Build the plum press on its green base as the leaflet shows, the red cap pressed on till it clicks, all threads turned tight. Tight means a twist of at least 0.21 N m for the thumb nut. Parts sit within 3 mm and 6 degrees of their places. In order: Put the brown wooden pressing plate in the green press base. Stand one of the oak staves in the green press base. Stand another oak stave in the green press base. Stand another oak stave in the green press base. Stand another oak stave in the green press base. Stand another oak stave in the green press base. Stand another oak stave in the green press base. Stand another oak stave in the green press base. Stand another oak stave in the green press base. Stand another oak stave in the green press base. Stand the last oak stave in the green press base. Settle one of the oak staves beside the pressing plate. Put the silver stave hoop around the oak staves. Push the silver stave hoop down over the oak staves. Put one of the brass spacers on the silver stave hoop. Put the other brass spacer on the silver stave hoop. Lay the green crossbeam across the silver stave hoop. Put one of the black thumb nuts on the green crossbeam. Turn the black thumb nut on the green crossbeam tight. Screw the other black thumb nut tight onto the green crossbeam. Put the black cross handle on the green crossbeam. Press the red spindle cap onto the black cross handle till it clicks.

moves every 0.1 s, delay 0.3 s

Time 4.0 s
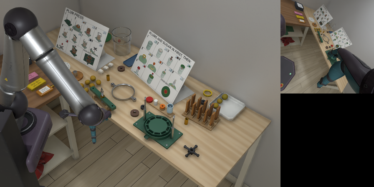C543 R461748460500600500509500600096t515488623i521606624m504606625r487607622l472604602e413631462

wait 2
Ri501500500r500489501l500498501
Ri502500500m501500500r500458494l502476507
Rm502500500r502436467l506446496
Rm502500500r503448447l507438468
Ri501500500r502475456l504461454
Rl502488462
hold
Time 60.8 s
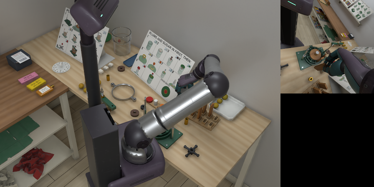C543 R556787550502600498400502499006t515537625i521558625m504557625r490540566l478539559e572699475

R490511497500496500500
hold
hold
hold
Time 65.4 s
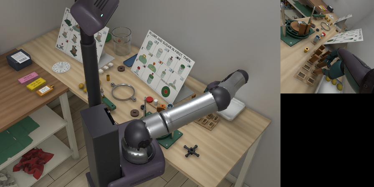C543 R603810567500600500420500560020t515529624i523564625m506564625r490540566l478539559e582729484

hold
hold
R500510498501500500500
R500519498
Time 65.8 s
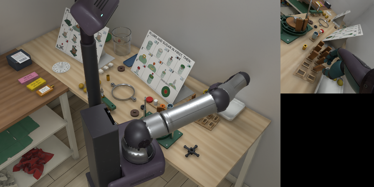C543 R605813568500600500422500563020t515529624i523564625m506564625r490540566l478539559e582731485

R500522498
R500518498
hold
hold
hold
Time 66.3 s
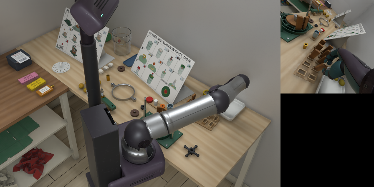C543 R605818568500600500422500563020t515529624i523564625m506564625r490540566l478539559e583735486

hold
R499500499
hold
Rt500504500i498498500m499497500
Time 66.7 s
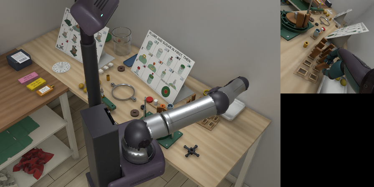C543 R605820568500600500422500563020t515529624i523564625m506564625r490540566l478539559e583736486

hold
Ri499498500m499497500
Rt501504500i500498500m499497500
Rt501505500i500498500m499496499
Ri500498500m499496499
Ri500498500m500496499
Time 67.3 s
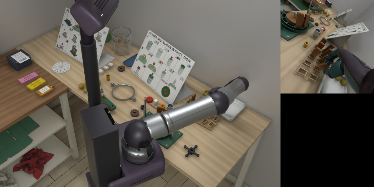C543 R605820568500600500422500563014t515533624i522562625m505561625r490540566l478539559e583736486

Rt500504500i500498500m500496499
Rt500507499i500497500
Rt500508498m499496498
Ri499496499
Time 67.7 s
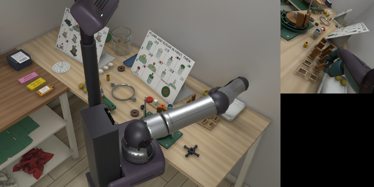C543 R605820568500600500422500563008t515536625i522560625m504558625r490540566l478539559e583736486

Rt499506498m500496498
R500499498500501500500t499505498
hold
hold
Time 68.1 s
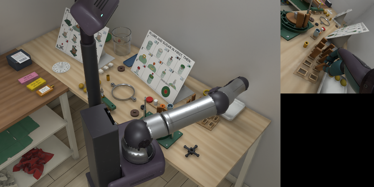C543 R605820568500600500422500563006t515537625i521559625m503557624r490540566l478539559e583736486

R499485499
R499469499
R498450499
R496439498500502500500
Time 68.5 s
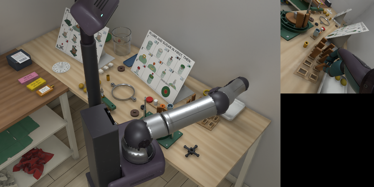C543 R606820568500600500423500563007t514536625i521558625m503557624r490540566l478539559e583735486

R486436497500504500500
R473440496500505500500e492452478
R457452494500506500500
R444467493499507500500
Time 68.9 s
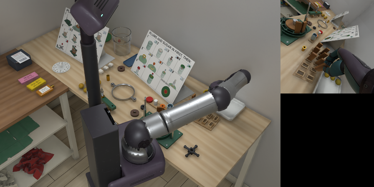C543 R605806568500600500423500564007t514536625i521558625m503557624r490540566l478539559e582728484

R435480491499508500500
R431488490499509500500
R429492490500509500500
R429493490500509500500
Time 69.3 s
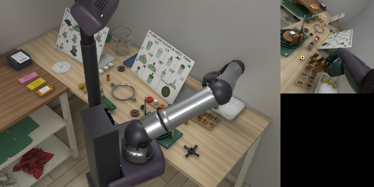C543 R589791566501600500428501570007t514536625i521558625m503557624r490540566l478539559e577708474

R428494490500509501500
R428494490499509501500
R429494490499508500500
R428494490499508500500
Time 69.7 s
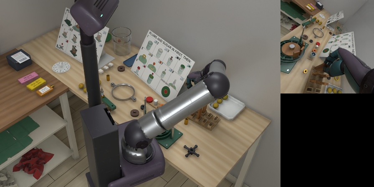C543 R567789564501600499436501577007t514536625i521558625m503557624r490540566l478539559e570695469

R429494490500508500500
R429494490500509500500
R429494490500509500500
R432496490500508501500
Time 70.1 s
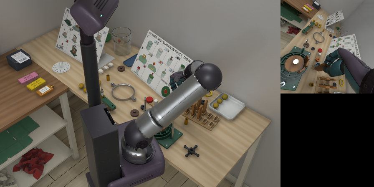C543 R545787561501600498443502582007t514536625i521558625m503557624r490540566l478539559e561684469

R450503492
R472511495500503501500
R489511497
hold
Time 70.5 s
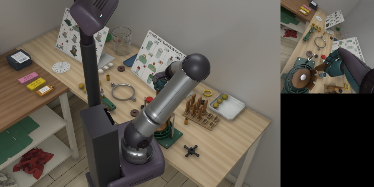C543 R524786558500600498450502587007t514536625i521558625m503557624r490540566l478539559e550676471

hold
hold
R499500499
R500500499500500499500
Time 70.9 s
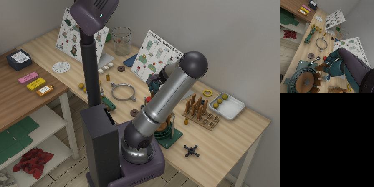C543 R522789558500600498451502587007t514536625i521558625m503557624r490540566l478539559e550677473

hold
hold
hold
R500499496500497501500
R501500494500494501500
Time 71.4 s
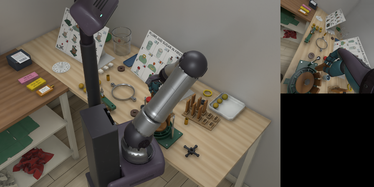C543 R522789558500600498451502587007t514536625i521558625m503557624r490540566l478539559e549677473

R502504494500494501500
R502510496
R500522498
R500535499
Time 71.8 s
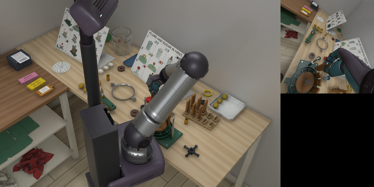C543 R522790557500600497448502585007t514536625i521558625m503557624r490540566l478539559e552678472

R499546498
R499549498
R499543498
R499534498
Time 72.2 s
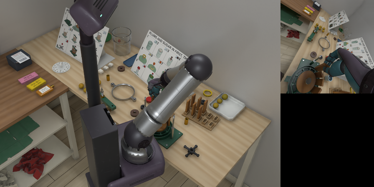C543 R522799557499600497446502584007t514536625i521558625m503557624r490540566l478539559e557684477

R500525498
R500521499
R499519499
R499517499
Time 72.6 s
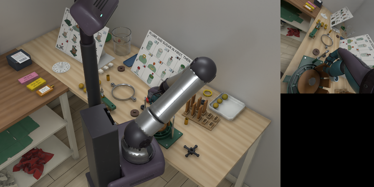C543 R522811557499600497446502584007t514536625i521558625m503557624r490540566l478539559e562692484

R500512498
hold
hold
R499500499
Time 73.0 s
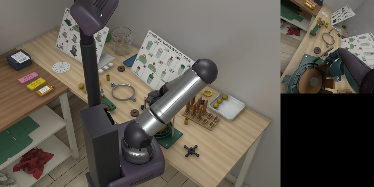C543 R522817557499600497446502584007t514536625i521558625m503557624r490540566l478539559e564696487

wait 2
Rt499502500m500497499
R500497499t500501500i500499500m500499500
R503485499500499500500t500499500i500501500m500501500
R508472500500498500500t500498499i500504500m500504500
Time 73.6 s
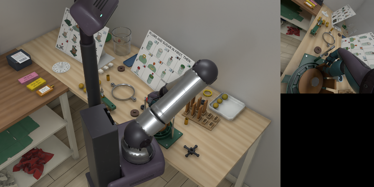C543 R522818557500600497446502584007t514536625i521558625m503557624r490540566l478539559e565697487

R525469501501496500500t500496499i499506500m499506500
R543475502501494500500
R558486504501492500500t500496500i501502500m501502500
R566493505501490500500i502500500m502501501e526522476
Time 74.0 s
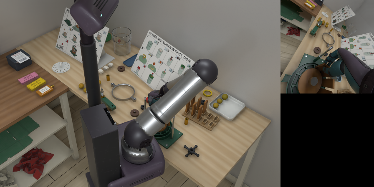C543 R523813557500600497445502584011t514534625i521560625m503559624r490540566l478539559e564693483

R569498505501490500500t501499500i503500500
R569500504501490500500m502501501
R569501504500490500500
R569502504500490500500
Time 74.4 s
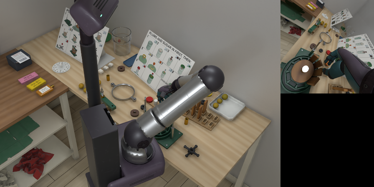C543 R538808559500600498439501580018t514530624i522564625m504563625r490540566l478539559e570696476

R569501505501491500500
R569501505501491500500
R569501504501491499500
R566503504501491499500
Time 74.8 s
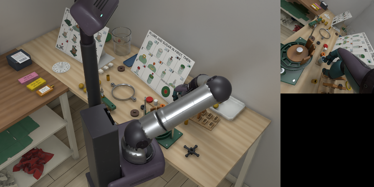C543 R563809561500600499430501571019t515530624i523564625m506564625r490540566l478539559e578708472

R548508502500493499500
R527514501500496500500
R510512500
R503508499
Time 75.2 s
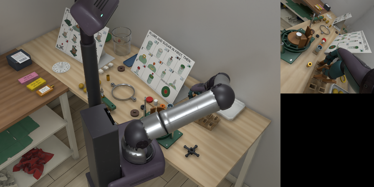C543 R584809563500600500423500564019t515530624i523564625m506564626r490540566l478539559e582718474

hold
hold
hold
hold
